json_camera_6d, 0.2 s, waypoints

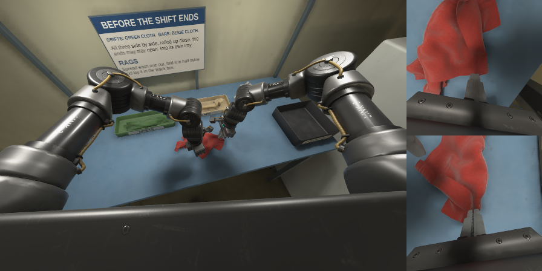R 95 0 757, -23 48 85, -24 -87 43, 2. L -28 85 698, 5 52 85, 41 76 -50, 0. Base. Head -3 57. Camera 671, 0 -54 -84
{"right": {"position": [0.095, 0.000, 0.757], "rotation": [-0.943, 0.105, -0.315, -0.240, -0.869, 0.432], "gripper": 0.002}, "left": {"position": [-0.028, 0.085, 0.698], "rotation": [0.908, -0.380, 0.176, 0.415, 0.762, -0.497], "gripper": 0.000}, "base": [0.000, 0.000, 0.000], "head": [-0.051, 1.001]}

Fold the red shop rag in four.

{"right": {"position": [0.095, 0.001, 0.758], "rotation": [-0.943, 0.105, -0.315, -0.240, -0.870, 0.431], "gripper": 0.000}, "left": {"position": [-0.031, 0.081, 0.691], "rotation": [0.912, -0.378, 0.162, 0.406, 0.764, -0.501], "gripper": 0.000}, "base": [0.000, 0.000, 0.000], "head": [-0.052, 1.001]}
